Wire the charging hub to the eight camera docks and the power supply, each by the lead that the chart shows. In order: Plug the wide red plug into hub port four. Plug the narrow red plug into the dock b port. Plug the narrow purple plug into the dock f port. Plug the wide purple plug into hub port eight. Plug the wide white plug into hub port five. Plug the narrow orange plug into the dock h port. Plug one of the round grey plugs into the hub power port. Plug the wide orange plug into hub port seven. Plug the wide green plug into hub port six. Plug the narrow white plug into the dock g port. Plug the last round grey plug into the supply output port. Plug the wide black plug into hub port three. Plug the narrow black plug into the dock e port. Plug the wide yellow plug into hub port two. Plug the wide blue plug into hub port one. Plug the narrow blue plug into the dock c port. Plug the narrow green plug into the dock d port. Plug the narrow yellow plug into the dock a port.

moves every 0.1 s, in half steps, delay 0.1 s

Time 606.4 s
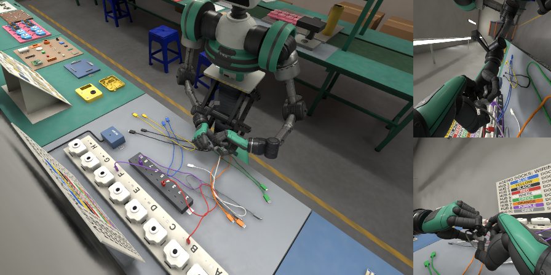C548 R515673392555543428453445431004t518533607i518559608m506545562r490543556l478542551e478674523 L513669393420557482553554435003t518470606i519446608m506457574r490460566l478461559e610666450

Lt501486494i502511492m500500497r500500497l501500498
Lt502479489i504517487m500500497
Lt503478487i504520484m500500497r500500497l501500497
Li504521484m500500497r500500497
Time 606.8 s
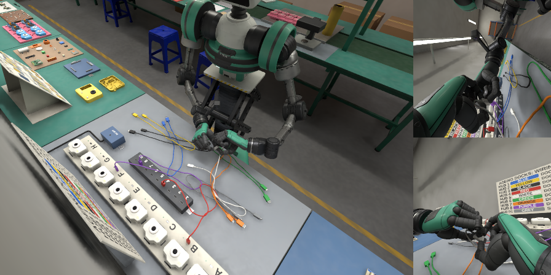C548 R515672391555543428453445431004t518533607i518559608m506545562r490543556l478542551e478674523 L513669393420557482553554435000t517466606i520447608m506457571r490460563l479461558e610666450

Lt503478486m500500497r500500497l500500498
Li505522483m500500497r500500497l500500498
Lt503478485i505522482m500500497r500500497l500499498
hold
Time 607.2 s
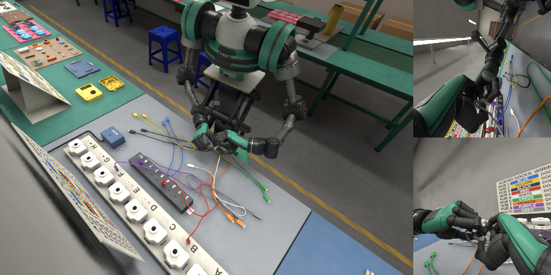C548 R515672391555543428453445431004t517533607i518559608m506545562r490543556l478542551e478674523 L513669393420557482553554435000t517465607i519446609m507457568r490460560l479461555e610666450

Rt501510495i502490494 Lm500500497r500499498l500499498
Rt501500500i500499500
Rt500499500i500501500
Rt500498500i500502500 Lt503477485i505523482m500499498r499499499l500499499
Rt500497501i500502500
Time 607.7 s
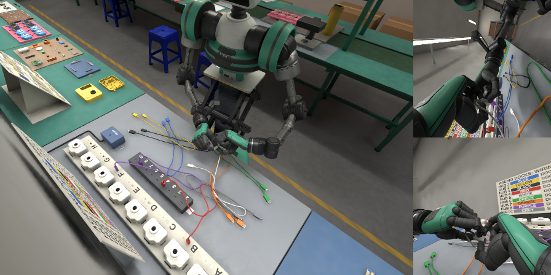C548 R515672391555543428453445431006t517532607i518561609m506545562r490543556l478542551e478674523 L513670393420557482553554435000t517465607i519446609m507456565r490459557l479459552e610666450

Rt500497501i500503500
Rt500495500i499507499m500499504r500499504l501498502 Li506523480m500499498r500498499l500499499
Ri499505499m500498507l500499503
Rt500498499m500498507r500498507l501498505
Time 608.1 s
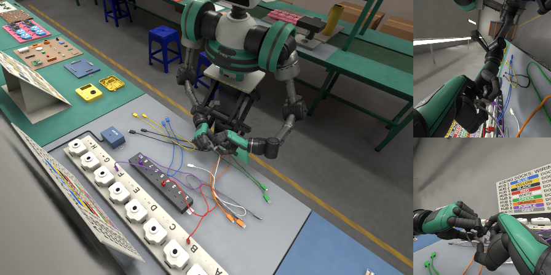C548 R515672391555543428453445431013t517527608i518566608m506544565r490542558l478541552e478674523 L513670393420557482553554435000t517465607i519446610m507455563r490458556l478458551e610666450

Rm500500506l500500504
Rm500500505r500501503l500500502
Rr500500502l500500502
Rm500500502r500500502
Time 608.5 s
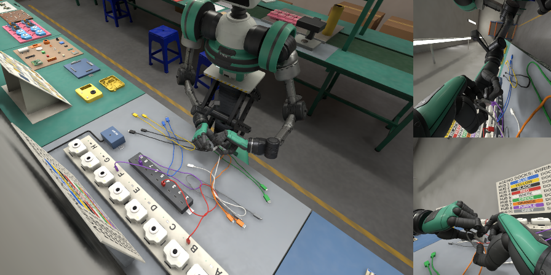C548 R515672391555543428453445431014t517526607i517567608m506543572r490541563l478540557e478674523 L513670393420557482553554435000t516465607i519446610m507454562r490457556l478458551e610666450

R498500502
R495498505r500499501l501500501
R490498510
R480496518
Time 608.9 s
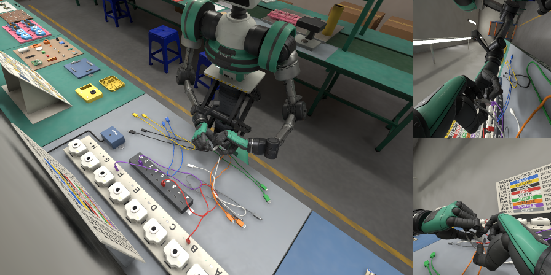C548 R514672392555543428453445431014t517526607i517567608m506543574r490540566l479540559e477674524 L513670393420557482553554435000t516465607i519446610m507454562r490457556l478458551e610666450

R466496527l500499501
R460496532
R463496531
R475496521
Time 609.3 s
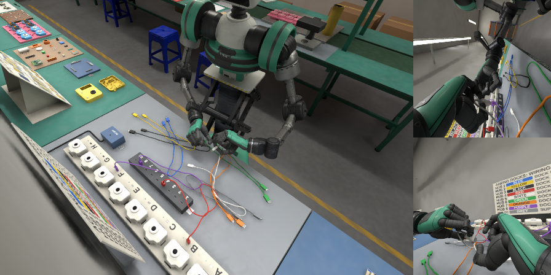C548 R507672398555543428453445431014t517526607i517567608m506543574r490540566l478539560e470674530 L513670393420557482553554435000t516465607i519446610m507454562r490457556l478458551e610666450

R488498510
hold
hold
R486496507503500503500t500502500i500498500 L491498496503494497500
R470492516507500506500t500503499i500497499 L480498490507486495500
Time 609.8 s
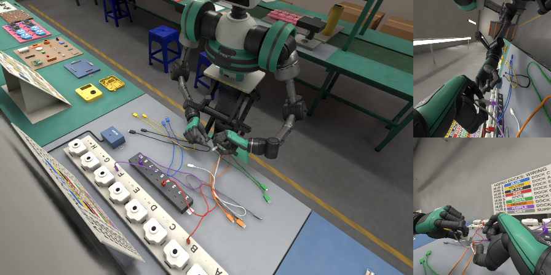C548 R506671399555543428453445431014t517526607i517567608m506543574r490540566l478539560e469673531 L513670393420557482553554435000t516465607i519446610m507454562r490457556l478458551e610666450

R442484531514498511500t500502500i500499500 L461496481514472491500
R421480543521498517500t500502499i500498499m500500499e369434519 L447496472519460488500
R403478551528498522500t500500501i500500501m500501500e352406522 L436494466522452484500
R397478554531500525500t500499500e360386523 L430494463522446482500
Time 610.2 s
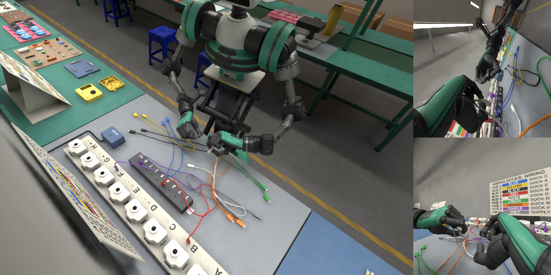C548 R493669406551556434458449425010t517529606i518565607m506543574r490540566l478539560e445662535 L505669388429565472569555453000t516465607i519446610m507454562r490457556l478458551e608666449

R395482551537498528500t500499500m500500501e375374518 L428494462524444483500e463502472
R398488548542498532500e399372513 L428492462524442483500e435512478
R401494542544498534500i500500499e425384506 L429492460524442483500e404522488
R404494539546498534500 L429492460524442483500e382522495
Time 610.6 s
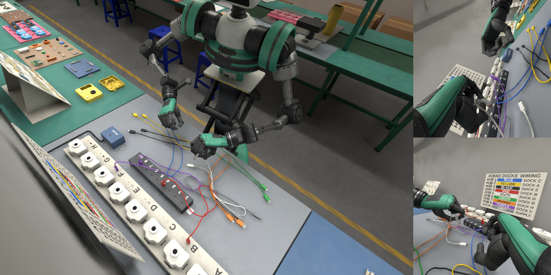C548 R475667416540576448465460415011t517528606i517566608m506543574r490540566l478539560e428644538 L493669382448577463585551486000t516465607i519446610m507454562r490457556l478458551e601667445

R404496537547498537500 L430494463524444483500e371514499
R404494539547498537500 L432494465522446484500e380496487
R408496538545498536500 L432492465522446482500e395474463
R417496533542500532500 L430494465524446483500e406454443
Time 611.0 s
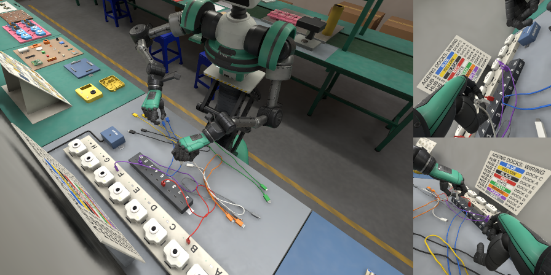C548 R452667426516597479473484405011t517528606i518566607m506543575r490540566l478539560e419624538 L478669373474589462587538530000t516465607i519446610m507454562r490457556l478458551e573667441

R437496525533500526500 L430496463524446483500e407440439
R458498516523500517500 L432506465522448482500e407432445
R480500508 L442524473518452483500e421434457
L453540480515460487500e437440468
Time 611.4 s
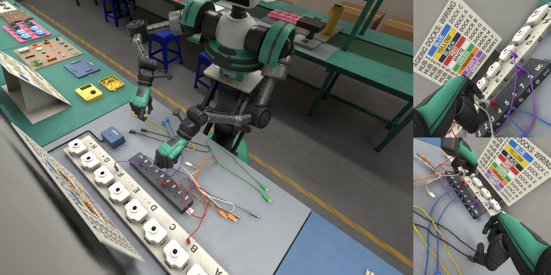C548 R440667431501600499475500403011t517528606i518566607m506543575r490540566l478539560e418621536 L466669366498596472574520564000t516465607i519446610m507454562r490457556l478458551e555655430

L470550486512470490500e458454479
L482546490507480495500e471472492
L493536494
L496522499502496500500
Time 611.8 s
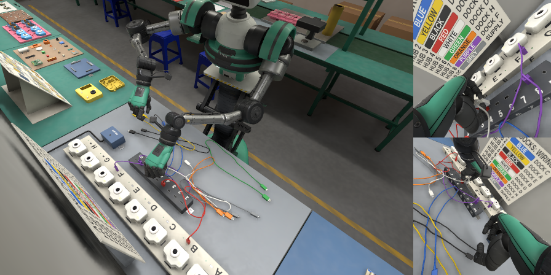C548 R439667431500600500475500403011t517528606i518566607m506543575r490540566l478539560e418621536 L461678364508598480562511577000t516465607i519446610m507454562r490457556l478458551e549649427

hold
L500502500500500500500
hold
R500498500
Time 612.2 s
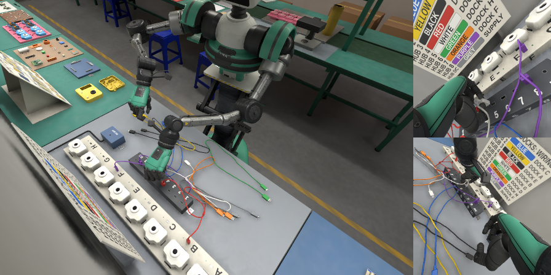C548 R440667431500600500475500403011t517528606i518566607m506543575r490540566l478539560e418621536 L460681364508598480561511578000t516465607i519446610m507454562r490457556l478458551e548648428

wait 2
L495504505496498499500
L492508509490494498500
L494514507492492498500
L497514503496492499500
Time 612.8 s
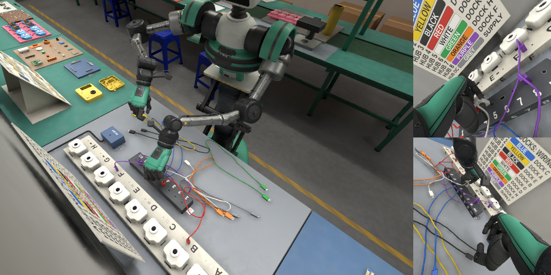C548 R440666431500600500475500403011t517528606i518566607m506543575r490540566l478539560e418621536 L459682364509597478560513579000t516465607i519446610m507454562r490457556l478458551e548649428

R500500500 L500512500500492500500
L500510500500494500500
L500510500500508500500
L500512500500522500500
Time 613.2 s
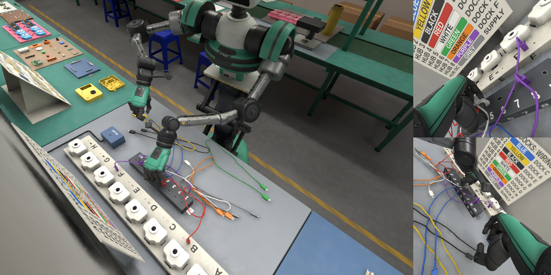C548 R440666431500600500475500403011t517528606i518566607m506543575r490540566l478539560e418621536 L459683365510597477556514582000t516465607i519446610m507454562r490457556l478458551e547649429

L502512500500514500500
L502512498500498500500
hold
hold
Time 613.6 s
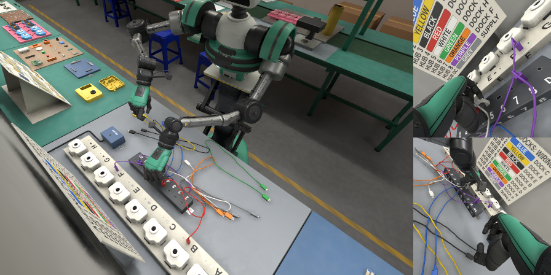C548 R440666431500600500475500403011t517528606i518566607m506543575r490540566l478539560e418621536 L459684365508597475561515578000t516465607i519446610m507454562r490457556l478458551e548650429

L502510500502498498500
hold
hold
hold
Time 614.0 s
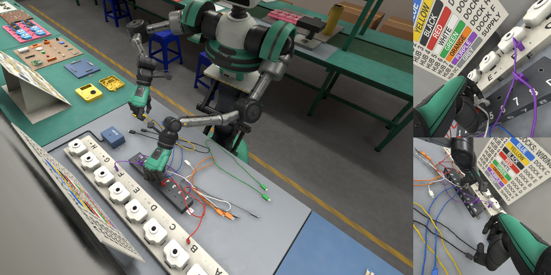C548 R440666431500600500475500403011t517528606i518566607m506543575r490540566l478539560e418621536 L459684365508597476560514579000t516465607i519446610m507454562r490457556l478458551e548650429

hold
hold
L502516500500502502500
L502522500497502503500
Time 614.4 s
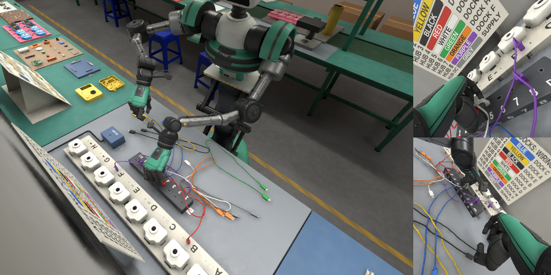C548 R440666431500600500475500403011t517528606i518566607m506543575r490540566l478539560e418621536 L459684365508597476560514579000t516465607i519446610m507454562r490457556l478458551e548650429

L502528500
L502532498
L502534498
L502528500
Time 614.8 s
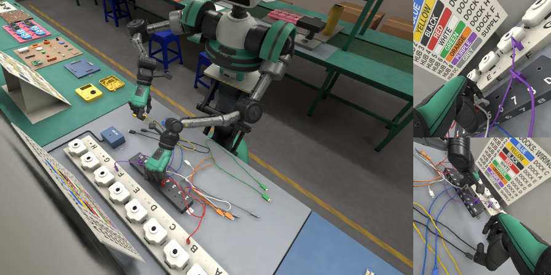C548 R440666431500600499475500403011t517528606i518566607m506543575r490540566l478539560e418621536 L459685365506596474561517578000t515465606i519446610m507454562r490457556l478458551e549651430

hold
hold
L500522498t505480488i505521483m500501501r500500501l501501501
L500516500t504489494i503509491m500502504r500501502l500500502
L500508500500500498500t503502499i500495497m500501508r500501505l501503505
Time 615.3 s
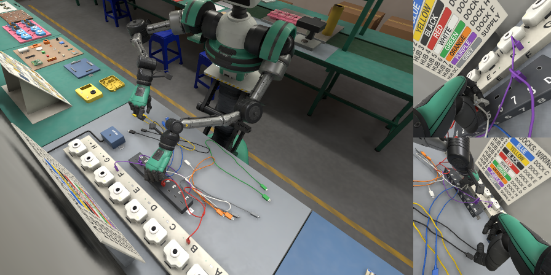C548 R440666431500600499475500403011t517528606i518566607m506543575r490540566l478539560e418621536 L459686365506596474560517578000t515465606i519446610m507455562r490457556l478458551e549651430

L500502500500500500500t502507501i499489498m500501510r500502505l501502504
L498496500t502508503i499489500m500500509l500501503
L500490500t501507502i499493501m499500507r500500502l500500502
L504482499t501505501i499499500m499499505r500500502
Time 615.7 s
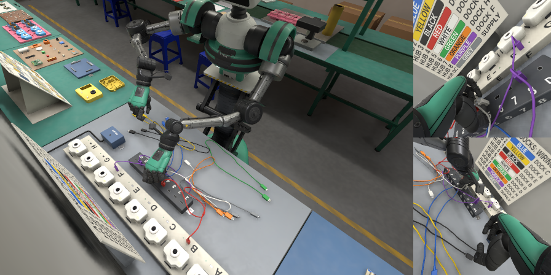C548 R439667431500600500475500403011t517528606i518566607m506543575r490540566l478539560e418621536 L459685365506596474561517578010t517471607i518435607m507457573r490459562l478460556e550652430

L509466496i500501500m500500501r500500502l500500502
L516444491m500500499r500500502e515490479
L527422489t501500500r500500502e529478461
L544418493502502500500t500498500m500500499l501500501e550474449
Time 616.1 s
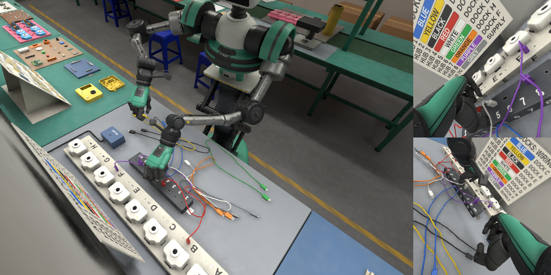C548 R439667431500600500475500403011t517528606i518566607m506543575r490540566l478539560e418621536 L462675363506596474560517578014t518474607i518435608m506457575r490459565l478460558e552649426

L560426505506504501500t500497499r500501501e562482458
L583444522512506503500r500501501e579504474
L602458538514508501500l500501501
L617476545516510499500
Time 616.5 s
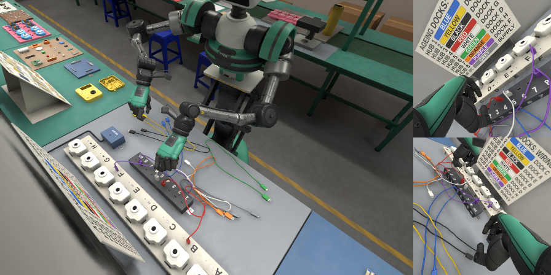C548 R439666431500600500475500403011t517528606i518566607m506543575r490540566l478539560e418621536 L474664366503598478562515577011t518472606i518435608m506457574r490460566l479460559e563648420

L621486548518510500500
L622494551518510502500
L620498550518510502500
L615498547518510500500
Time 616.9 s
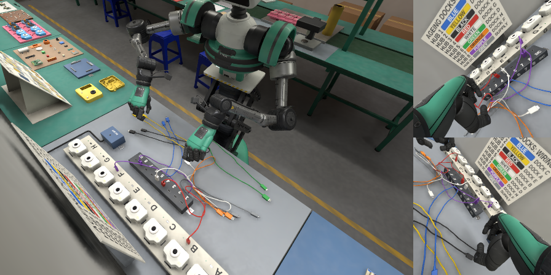C548 R439666431500600500475500403011t517528606i518566607m506543575r490540566l478539560e418621536 L498662376501599489567508573011t518471606i518435608m506457574r490460566l479461560e584653421

L603498543516508499500
L577500533513506499500
L550500523510504500500
L526500512
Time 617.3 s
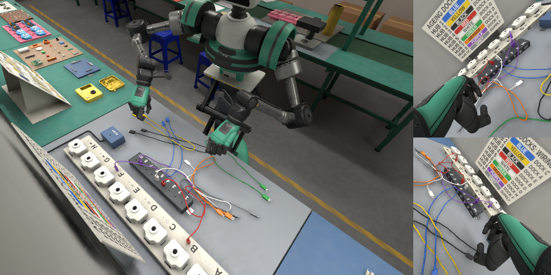C548 R440666431500600500475500403011t517528606i518566607m506543575r490540566l478539560e418621536 L516661384500600498571502570011t518471606i518435608m506457574r490460566l479461560e603653427

L509500504502502498500
hold
hold
hold
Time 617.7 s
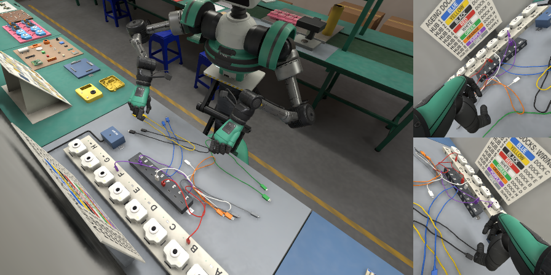C548 R439667431500600500475500403011t517528606i518566607m506543575r490540566l478539560e418621536 L518661385500600500572500570011t518471606i518435608m506457574r490460566l479461560e606653428

B502501500
B509502500
B518504501
B527506502
B533507502
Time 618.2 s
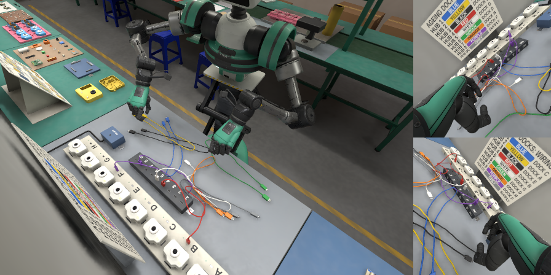C548 R439666429500600499475499403011t517528606i518566607m506543575r490540566l478539560e417621532 L517661383500600499572501570011t518471606i518435608m506457574r490460566l479461560e605653425

B537508502
B537508502
B535508501
B529506501
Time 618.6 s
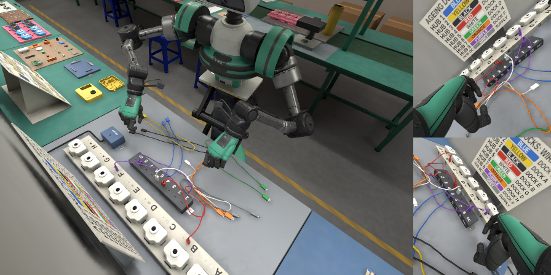C548 R433667414500600500475500403011t517528606i518566607m506543575r490540566l478539560e411621518 L512662368500600500571500570011t518471606i518435608m506457574r490460566l479461560e600653412

B522505501
B512503501
hold
hold
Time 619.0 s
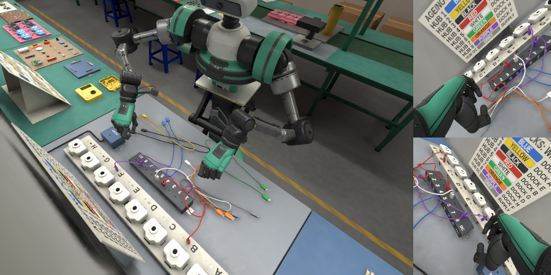C548 R430667404500600500475500403011t517528606i518566607m506543575r490540566l478539560e408621509 L509662359500600500571500570011t518471606i518435608m506457574r490460566l479461560e597653403

hold
L500500500
hold
hold
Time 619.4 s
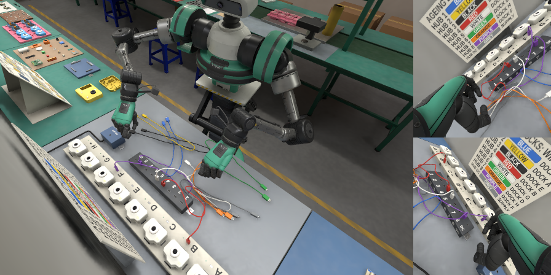C548 R430666405500600500475500403011t517528606i518566607m506543575r490540566l478539560e408621509 L510661360500600500571500570011t518471606i518435608m506457574r490460566l479461560e597653403

hold
hold
hold
hold
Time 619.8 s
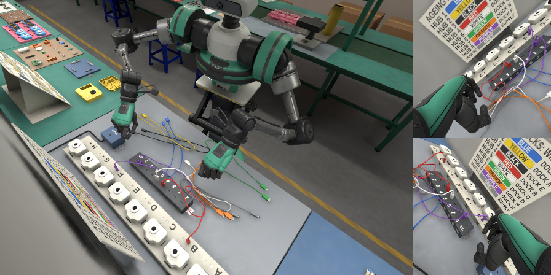C548 R430666405500600500475500403011t517528606i518566607m506543575r490540566l478539560e408621509 L510661359500600500571500570011t518471606i518435608m506457574r490460566l479461560e597653403

R510498492497496503500t500501500 L506504491500498500500t499502500i499498500
R522496482492490509500i500499500 L517510479500494500500
R544492466486482517500 L533520460500488500500
R559488453480474524500 L547530444500482500500
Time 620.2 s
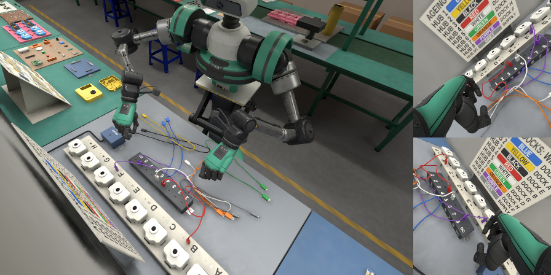C548 R432666403498600497478497402011t517529606i518566607m506543575r490540566l478539560e408622508 L511662358500600500570500571013t517473606i517433608m506457574r490460566l479461560e598653403

R574486442477468530500 L555538434500480500500
R579486437475466531500 L558544431500480500500
R583486438473464531500e518518443 L553550436500484500500
R581486437473464531500e520516443 L547556443500488500500
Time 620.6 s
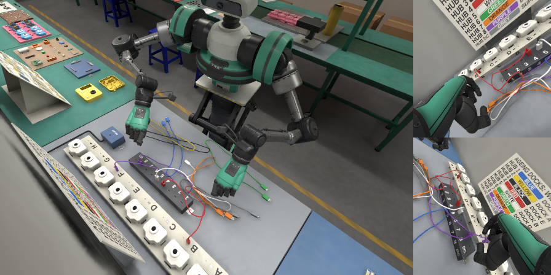C548 R447663390479595478504479402010t517529606i518565607m506543575r490540566l478539560e411627496 L522671343500600500559500581013t517473606i517433608m506457574r490460566l479461560e604652407

R578486439473466531500e522516443 L539564451
R576486441473466531500e524518446 L533568460
R576486441473466531500e526514446 L523556470
R578484439473466531500 L514536481
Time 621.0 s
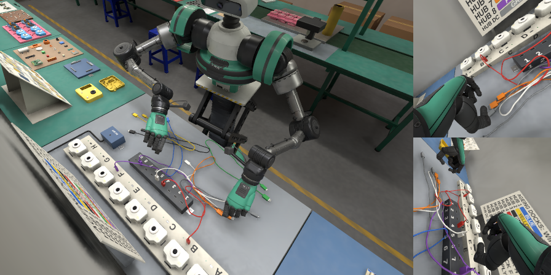C548 R460661379468585458529467410010t517529606i518565607m506543575r490540566l478539560e415629487 L529682335500600501556499583013t517473606i517433608m506457574r490460566l479461560e605653409

R576486441475466529500 L508516491
R569488447478468528500 L502506498
R550490459481476521500
R532494474487486514500
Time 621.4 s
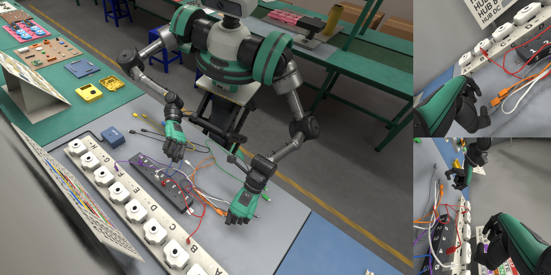C548 R477657365464568436559463428010t517529606i518565607m506543575r490540566l478539560e422631475 L531687332500600500556499583013t517473606i517433608m506457574r490460566l479461560e605654409

R515498489
R507500497498496502500
hold
hold
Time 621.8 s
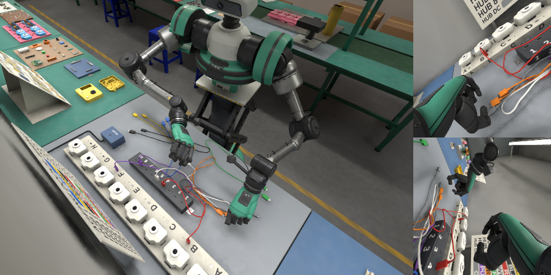C548 R480656362464563431563462432010t517529606i518565607m506543575r490540566l478539560e423632473 L531687332500600500556499583013t517473606i517433608m506457574r490460566l479461560e605654409

hold
Lt504498501i500498501m500500501
Lt525486503i498484509m499499514r500500505l500500501
Lt543468496i499455507m498470546r498490535l500500514
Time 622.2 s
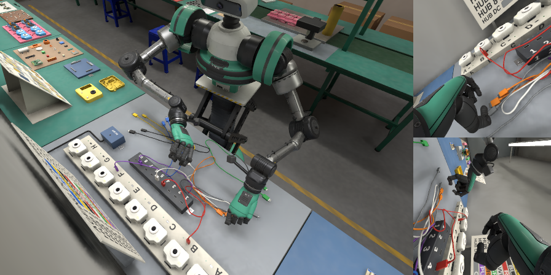C548 R480656362465563431564462433010t517529606i518565607m506543575r490540566l478539560e423632473 L531687332500600500556500583012t526469608i516428612m506457579r490460567l479461560e605654409

Lt542452482i507435491m498417542r494448553l493477540
Lt521445470i508450484m499400511r493405528l483434535
Lt495453469i508476486m500429483r495415498l479421507
Lt487472481i505490491r499454482l487448488
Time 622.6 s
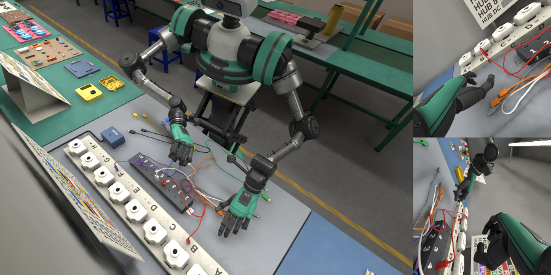C548 R480656362465563431564462433010t517529606i518565607m506543575r490540566l478539560e423632473 L531687332500600500556499583032t567408581i523363603m504358612r483374612l462400602e605654409

Lt493490492i502498499m500495496r500489492
Lt498506505i495520517m500522513r500506504l500500499
Lt495521513i491554529m500569515r502543516l503522512
Lt484535513i493580521m501595481r505585497l511557508
